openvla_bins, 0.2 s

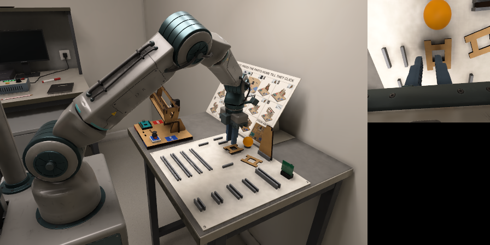R 184 65 930, 1 90 43, 45 38 -81, 20. Base. Camera 1370, -1 -90 -43

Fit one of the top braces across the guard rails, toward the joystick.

128 134 130 128 128 128 47 128 128 128
